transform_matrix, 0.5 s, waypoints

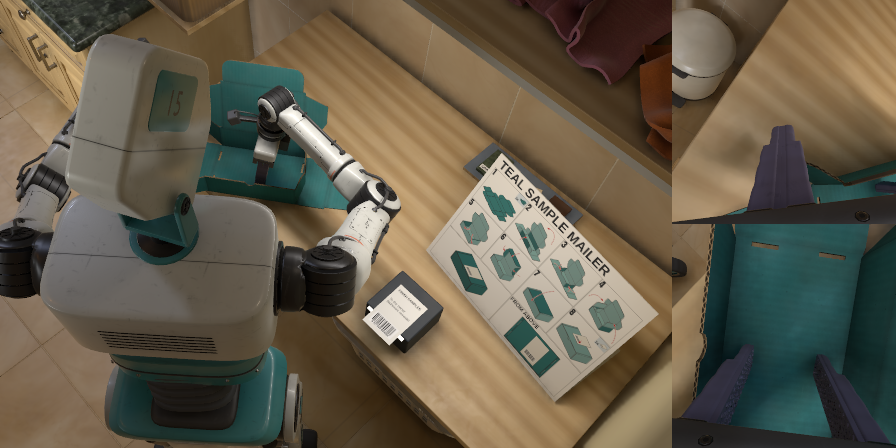R 512 -66 22, 2 17 -98, 99 -11 0, 64. L 662 106 62, 33 -52 -79, -10 -85 52, 0. Base. Camera -417 -262 1430, 49 1 -87, 6 -100 2
right matrix: 0.112 0.994 0.016 0.512 0.978 -0.113 0.174 -0.066 0.175 -0.004 -0.985 0.022; gripper: 0.064
left matrix: 0.939 -0.099 0.328 0.662 0.092 -0.849 -0.520 0.106 0.330 0.518 -0.789 0.062; gripper: 0.000
base: 0.000 0.000 0.000

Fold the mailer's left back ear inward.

right matrix: 0.112 0.994 0.019 0.513 0.978 -0.113 0.175 -0.065 0.176 -0.001 -0.984 0.009
left matrix: 0.943 -0.098 0.317 0.637 0.085 -0.853 -0.516 0.097 0.321 0.513 -0.796 0.024
